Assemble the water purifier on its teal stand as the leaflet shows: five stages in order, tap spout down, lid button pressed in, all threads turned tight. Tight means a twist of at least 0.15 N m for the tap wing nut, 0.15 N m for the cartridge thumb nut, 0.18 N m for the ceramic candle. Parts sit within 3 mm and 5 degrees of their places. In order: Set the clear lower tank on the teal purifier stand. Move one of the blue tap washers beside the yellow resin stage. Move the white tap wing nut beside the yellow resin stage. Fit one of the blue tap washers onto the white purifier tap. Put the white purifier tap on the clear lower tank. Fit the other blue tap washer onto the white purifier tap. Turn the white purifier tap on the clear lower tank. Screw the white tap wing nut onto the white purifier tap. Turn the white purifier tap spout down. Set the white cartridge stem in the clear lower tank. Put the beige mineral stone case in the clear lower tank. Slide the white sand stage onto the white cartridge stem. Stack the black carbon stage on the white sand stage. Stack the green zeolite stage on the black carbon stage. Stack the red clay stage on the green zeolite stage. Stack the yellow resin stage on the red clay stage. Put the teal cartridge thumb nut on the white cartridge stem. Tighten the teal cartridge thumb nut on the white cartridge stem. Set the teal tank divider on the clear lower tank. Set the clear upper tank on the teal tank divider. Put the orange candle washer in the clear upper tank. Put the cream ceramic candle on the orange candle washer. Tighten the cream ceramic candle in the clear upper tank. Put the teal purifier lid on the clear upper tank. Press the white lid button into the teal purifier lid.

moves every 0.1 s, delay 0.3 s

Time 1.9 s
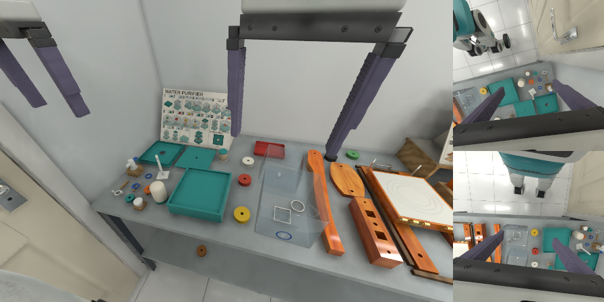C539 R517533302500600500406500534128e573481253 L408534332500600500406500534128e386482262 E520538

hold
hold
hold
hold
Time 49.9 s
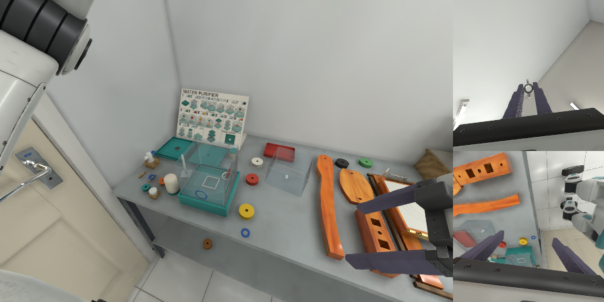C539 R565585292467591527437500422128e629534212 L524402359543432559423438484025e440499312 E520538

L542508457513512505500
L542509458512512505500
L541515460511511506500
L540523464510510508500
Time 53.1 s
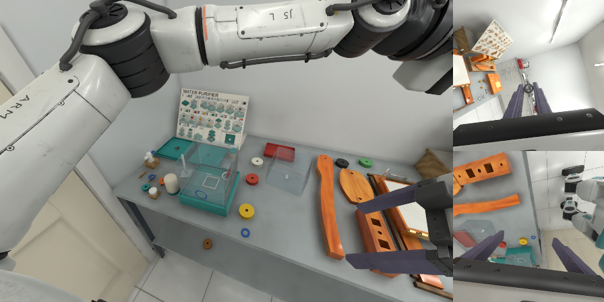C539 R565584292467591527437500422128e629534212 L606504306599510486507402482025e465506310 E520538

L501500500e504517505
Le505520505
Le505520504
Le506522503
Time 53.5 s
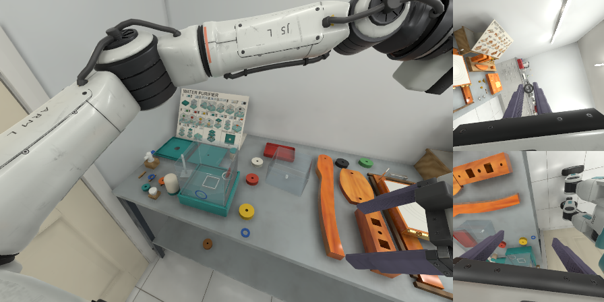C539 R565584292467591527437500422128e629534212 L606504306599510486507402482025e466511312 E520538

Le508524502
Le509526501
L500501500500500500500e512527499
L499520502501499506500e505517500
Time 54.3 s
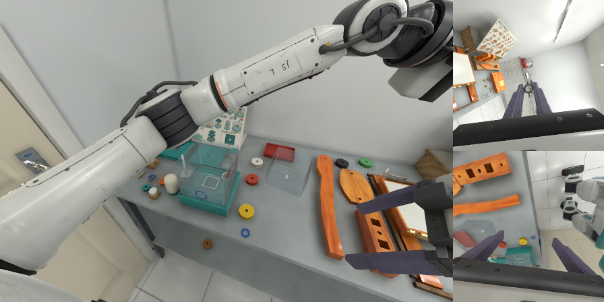C539 R565585292467590527437500422128e629534212 L606511306598516487514403481025e472531314 E520538

L472551520503492517500
L473550520503491517500
L472550520504491516500
L471549520504491516500
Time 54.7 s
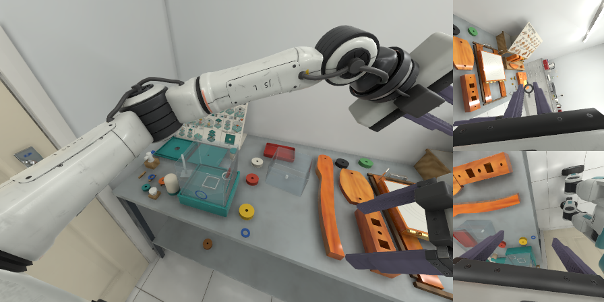C539 R565584292467591527437500422128e630534212 L597534314592539499538410479025e465529317 E520538

L471549520504491516500
L471549520504491516500
L470549520503491516500
L470549520503491516500e499498500
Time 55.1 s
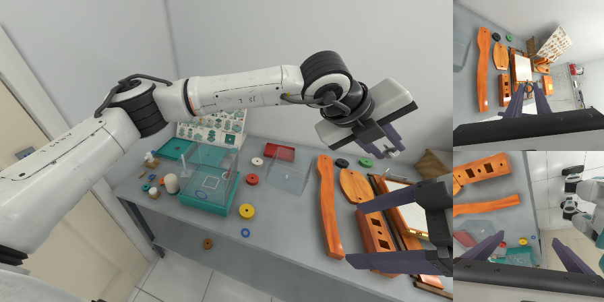C539 R565584292467590527437500422128e629534212 L587553321581557512559421481025e458528319 E520538

L470548520504492516500
L470547519504491516500
L469547519503491516500
L469547519504491516500
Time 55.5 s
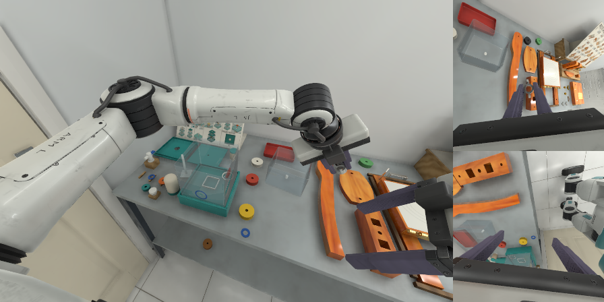C539 R565584292467591527437500422128e629534212 L572577331560575527579441487025e456528319 E520538

L469547519504491516500
L470546519504491516500
L469546519504491516500
L469546519504491515500
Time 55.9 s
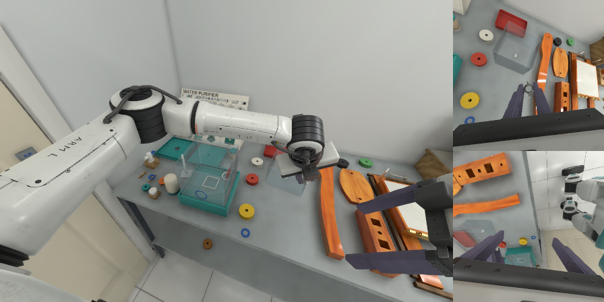C539 R565585292467591527437500422128e629534212 L558598340537585538592462496025e458531319 E520538

L469545518504491515500e519515493
L471542517504492515500
L474537516503493513500
L483524510502495508500
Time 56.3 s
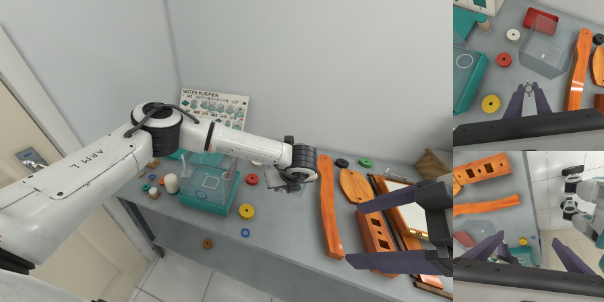C539 R565585292467591527437500422128e629534212 L544618348510588546598485508025e464538317 E520538

L493508503
hold
hold
hold
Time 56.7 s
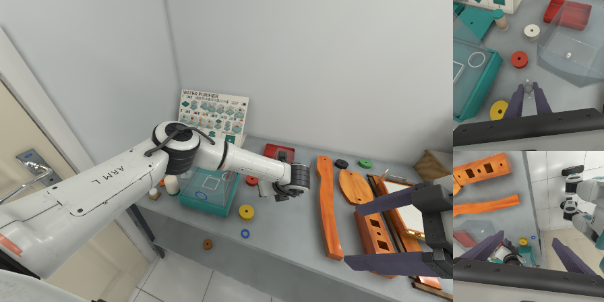C539 R565586292467591527437500422128e629534212 L535633354492587549599500517025e471546314 E520538

hold
L501505501
L501511501
L501516501
L500517501501499500500
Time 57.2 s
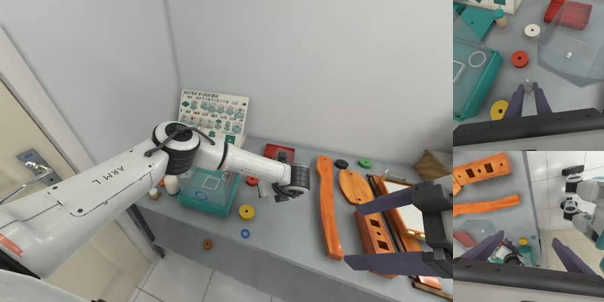C539 R565586292467591527437500422128e629534212 L535633354492587549599500517025e471546314 E520538

L500514500
L501509500
L500505500
hold
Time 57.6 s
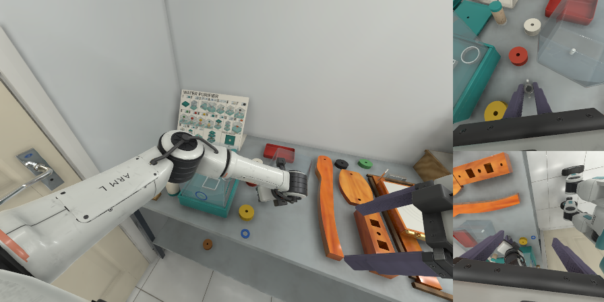C539 R565586292467591527437500422128e629534212 L535639354491586550598500518025e473550312 E520538

hold
L500501500499500500511
hold
L500501500500500500500
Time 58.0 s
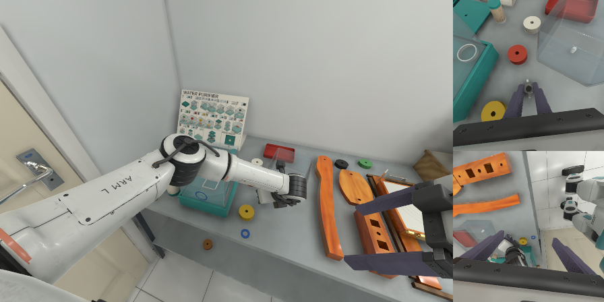C539 R565586292467591527437500422128e629534212 L536641354492586550598499518025e474552312 E520538

hold
L500495500
L501488500
L500477501500501500500
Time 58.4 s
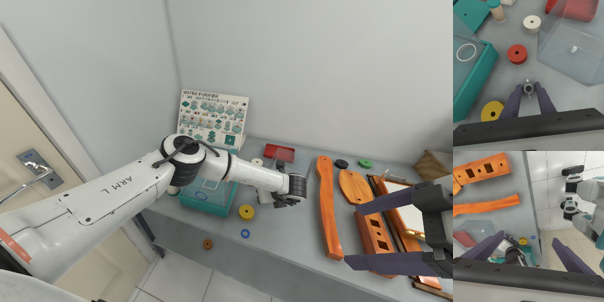C539 R565586292467591527437500422128e629534212 L536642354491586550598500518036e474552312 E520538

L498467501500502500500
L492461501500504500500
L485459502500508500500
L480461503500511500500
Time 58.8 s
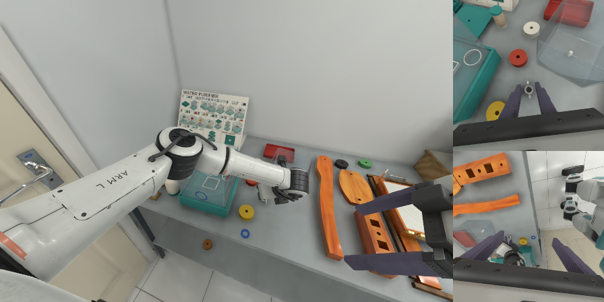C539 R565586292467590527437500422128e629534212 L536634354492586550599499516036e472549313 E520538

L479463503499513500500
L481469502499512501500
L485477502500509501500
L491486501500505500500e485486501
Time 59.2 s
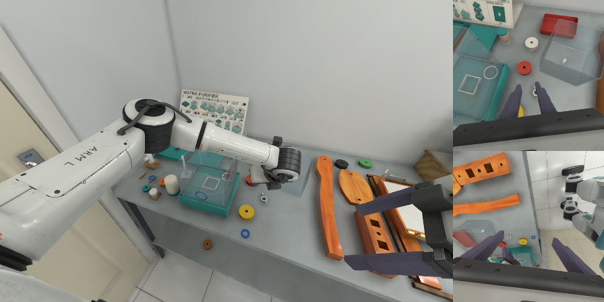C539 R565586292467590527437500422128e629534212 L530619355498586551600499505036e460536319 E520538

L496494500e494492500
L499499500
hold
hold
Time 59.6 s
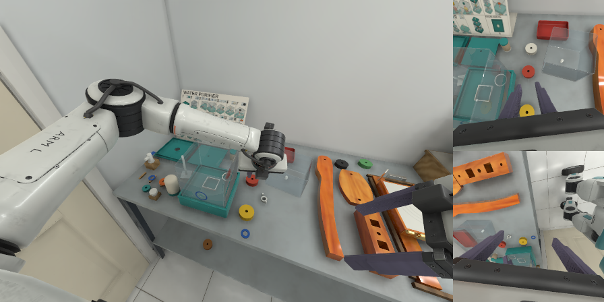C539 R565586292467590527437500422128e630534212 L523608356505586551600499491036e448528321 E520538

hold
B502500500
B510500500
B525500500
B538500500
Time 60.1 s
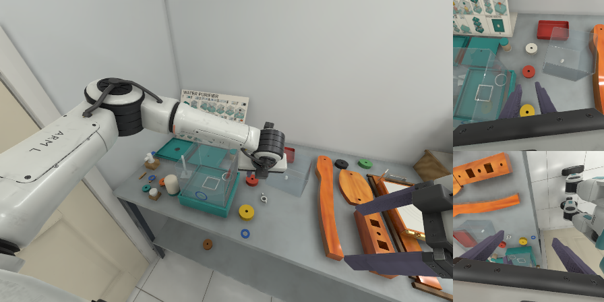C539 R565586292467591527437500422128e629534212 L523608355505586551600499491036e448528321 E520538

B545500500
B541500500
B529500500
B513500500
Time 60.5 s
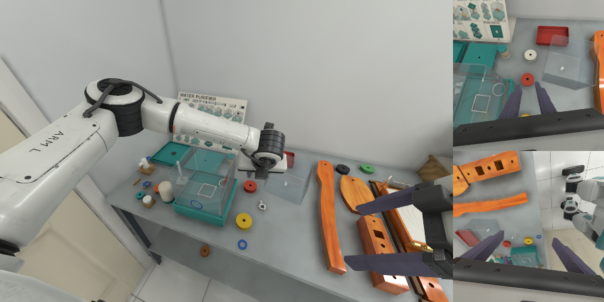C539 R565586292467590527437500422128e629534209 L523608355505586551600499491036e447528318 E520538

hold
hold
hold
hold
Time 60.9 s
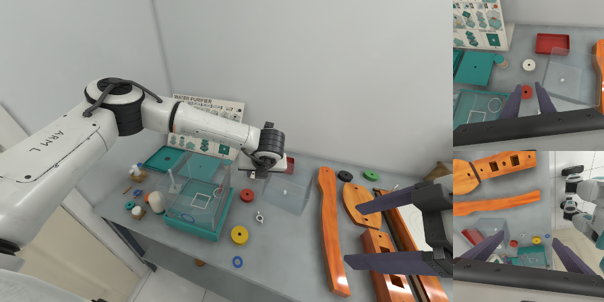C539 R565586292467591527437500422128e629534211 L523608355505586550600499492036e448528320 E520538

hold
hold
R490508499491508503493
R480517499481517507485
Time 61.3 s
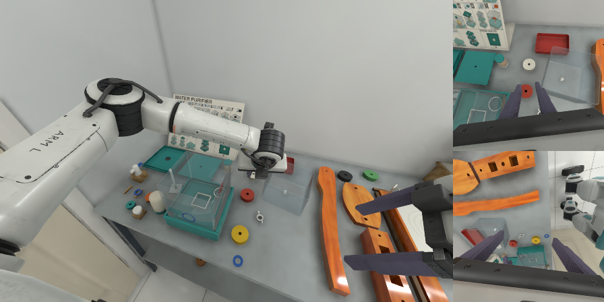C539 R565586292467591527437500422128e629534212 L523608355505586551600499491036e448528321 E520538

R474521500476521509500
R473521499474522509477
R472521499474523509500
R472521499474523509492e489508530
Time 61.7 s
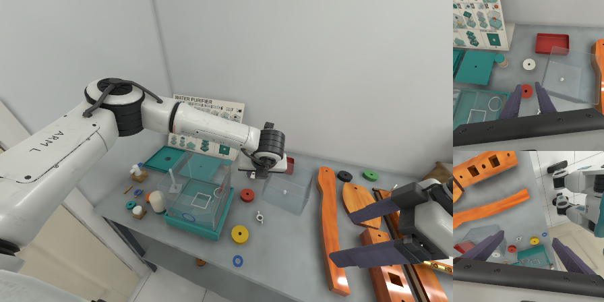C539 R560591291464592515426482436122e628535218 L523608355505586551600499491036e448528321 E520538

R472521500474523509500e489510526
R471520500474523509492e489513523
R471519501475523509500
R471518502475523509492
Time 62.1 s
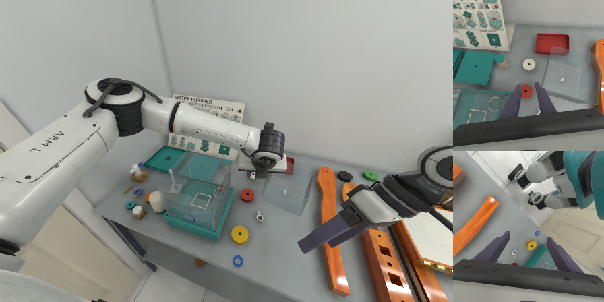C539 R547600291453588493415453478097e624538234 L523608355505586551600499491036e448528321 E520538

R471518502475523509500
R471519502475523510492
R471519503475523510500
R471518504474523509492
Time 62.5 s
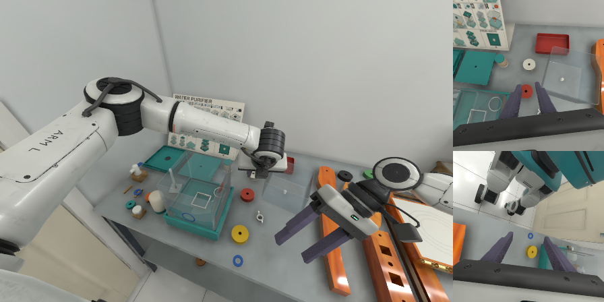C539 R534608291437575479423443528081e619545243 L523607355505586551600499491036e448528321 E520538

R471518505474523509500e490524503
R472518505475523509492e492523499
R472518505475523509500
R473518506475523509494e491532490
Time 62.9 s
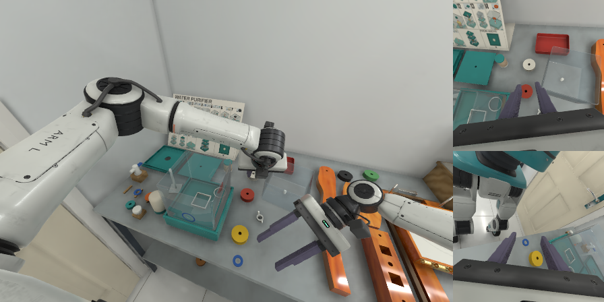C539 R521616293420556478448455573065e614556246 L523607355505586551600499491036e448528321 E520538

R476517506478521508500e491533487
R480516505481518507500e491531486
R486517504487512505500e491524489
R492517503493507503500e491519492
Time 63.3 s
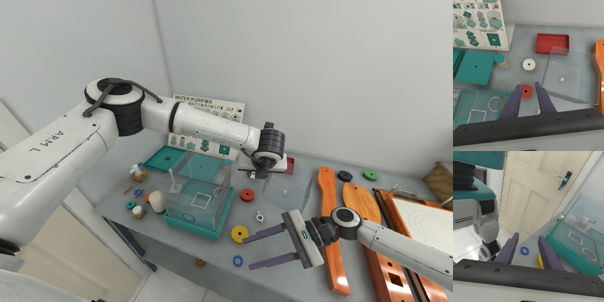C539 R509625295408538489482484597051e610568245 L523608355505586551600499491036e448528321 E520538

R497511501e495511495
hold
hold
hold
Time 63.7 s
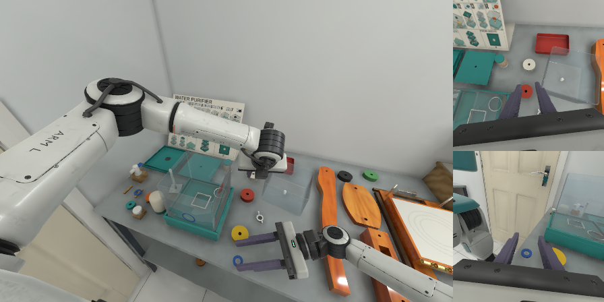C539 R504632297405530498499501600051e606579240 L523608355505586551600499491036e448528321 E520538

R500505501500501499500
R500512501
R500517501
R500518501501500500500
R500514500
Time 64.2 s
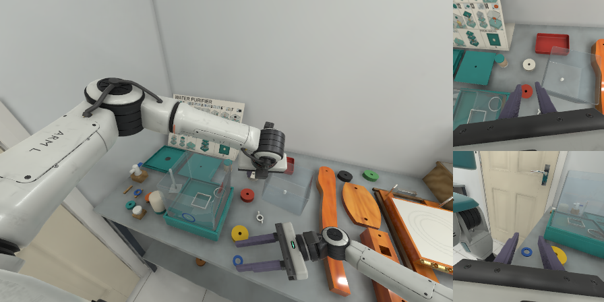C539 R504633297405531499499501600051e605580240 L523608355505586551600499491036e448528321 E520538

R500509500
hold
hold
hold
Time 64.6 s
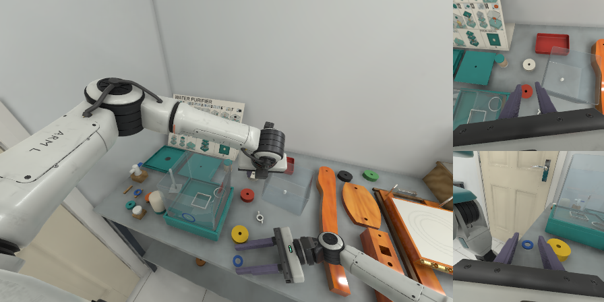C539 R504639297405531499499500600051e602584240 L523608355505586551600499491036e448528321 E520538

hold
R500500500500500500497
hold
hold
R500500500500500500497
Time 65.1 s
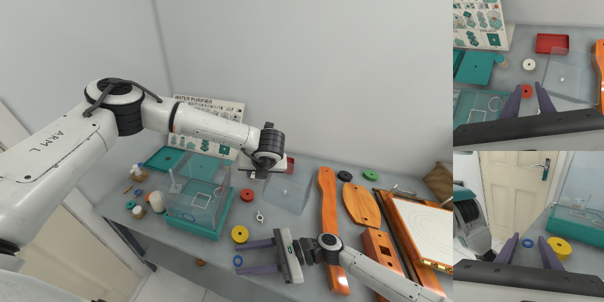C539 R504641297405531500499500600051e602584240 L523608355505586551600499491036e448528321 E520538

hold
R500500500500500500497
hold
R500500500500501500497
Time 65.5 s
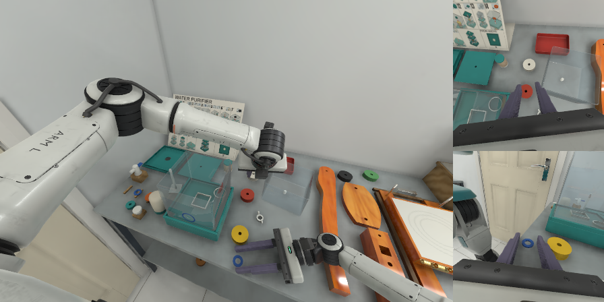C539 R504641297405531500499500600045e602584240 L523608355505586551600499491036e448528321 E520538

hold
R500500500500500500497
hold
R500500500500500500497
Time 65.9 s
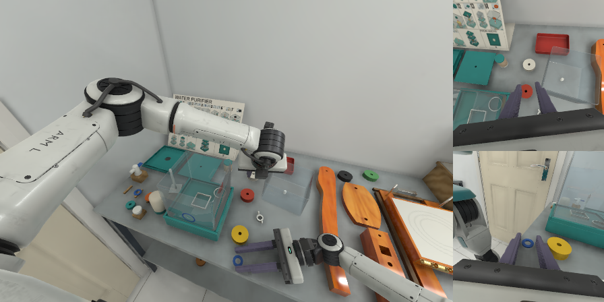C539 R504641297405531500500500600039e602585240 L523608355505586551600499491036e448528321 E520538

hold
R500500500500500500497
hold
R500500500500500500497
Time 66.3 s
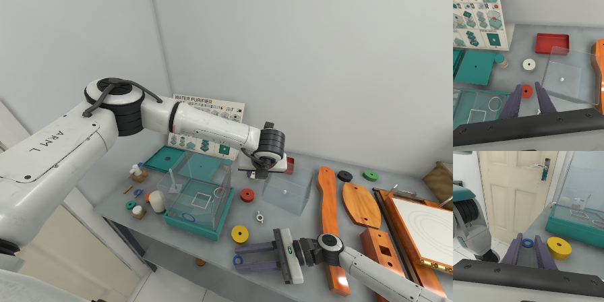C539 R504641297405531500500500600033e602585240 L523608355505586551600499491036e448528321 E520538

hold
R500500500500500500497
hold
hold
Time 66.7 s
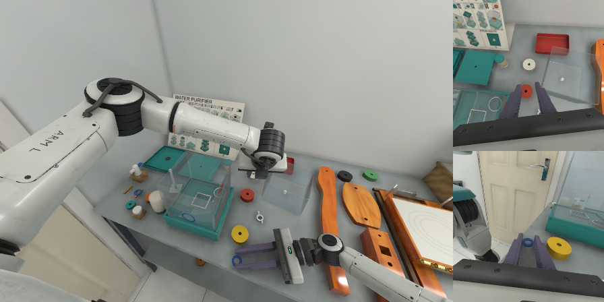C539 R504640297405531500500500600029e602585239 L523608355505586551600499491036e448528321 E520538

R500489500 L497496508
R500478500 L492491517499501500500
R500474500 L485485527497501500500
R500477500 L478482534497501501500
R500485500 L471483536496502501500
L466485534495502501500
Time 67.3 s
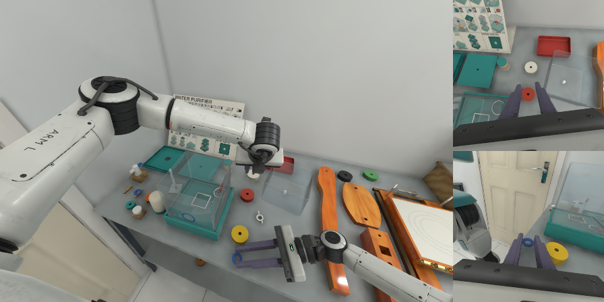C539 R504634297405531500500500600029e604582239 L521605360505587549600499491036e446527321 E520538

L461487530495503501500
L456491525495503501500
L453495520495503501500
L451498515495503501500e468497494
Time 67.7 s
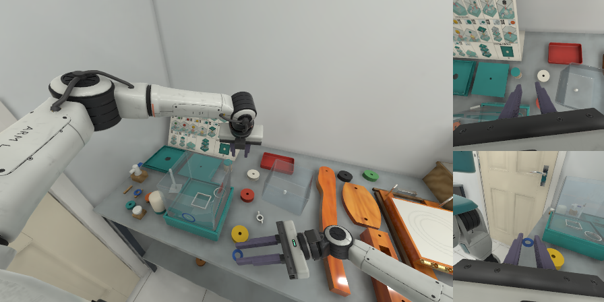C539 R504629297405532500500500600029e607579239 L508598375505590543599500488036e436526321 E520538

L450500513494503502500e471498493
L449500512494502502500
L449501511494502502500
L449501510494503502500
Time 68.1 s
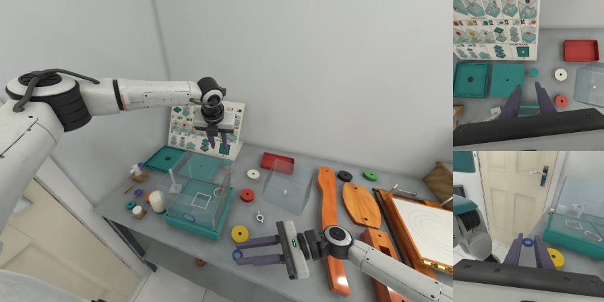C539 R504629297405531500500500600029e607580239 L487596384506593536599500483036e422525319 E520538

L449501510494503502500
L449501511494503502500
L449501511494503502500
L449500511495503501500
